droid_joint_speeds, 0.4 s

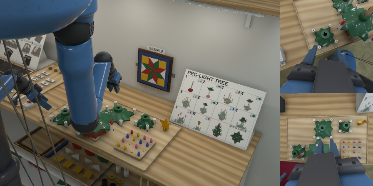R joints -15 3 111 -7 -86 15, 531 -121 242, 47 0 -88, -1 -100 -1, 25. L joints 16 -19 109 31 -71 -61, 408 196 140, 45 -38 -81, -64 -77 0, 62. Torso joints 845. Base. Camera -604 -678 989, 80 30 -52, 37 -93 4

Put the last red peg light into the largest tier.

[0.44, -0.26, -0.24, 0.19, 0.61, -0.40, 0.74, 0.00, 0.00, 0.00, 0.00, 0.00, 0.00, 0.34, 0.000, 0.000, 0.000, 0.000]
